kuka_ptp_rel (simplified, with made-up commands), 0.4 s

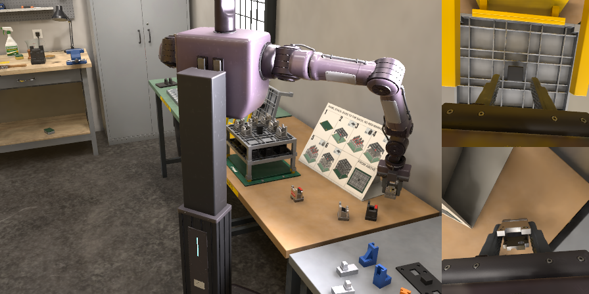R joints 68 93 -117 89 -30 2 -94, 310 -570 72, 19 0 -98, 2 -100 1, 41. L joints 74 40 -117 58 11 19 89, 724 218 187, 66 -57 -49, 65 76 0, 50. Torso joints 924. Base. Camera -1256 -723 906, 79 45 -41, 49 -87 -2

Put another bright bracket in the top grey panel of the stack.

R: PTP_REL {A1 -1.55, A2 4.48, A3 1.46, A4 19.99, A5 -1.43, A6 -17.30, A7 22.01}
R: GRIP(23.2)
L: PTP_REL {A1 0.03, A2 0.01, A3 -0.02, A4 0.07, A5 -0.01, A6 -0.06, A7 -0.01}
